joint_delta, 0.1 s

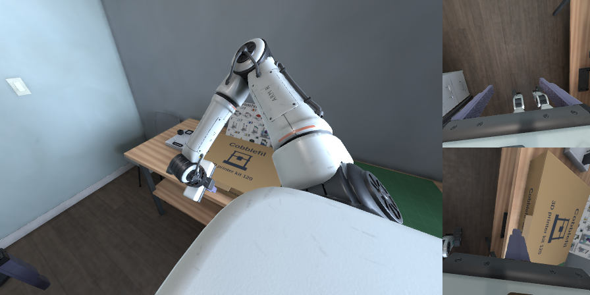R joints -52 136 19 126 -104 70 71, 345 -410 104, 1 -50 -86, 3 -86 50, 0. L joints 85 25 -80 92 -94 99 -114, 479 95 192, 0 0 -100, 0 -100 0, 128. Torso joints 403. Base. Head -60 34. Camera 114 -77 591, 41 -72 -57, -87 -50 0

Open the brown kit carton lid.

R458488481474451471508500 E501500
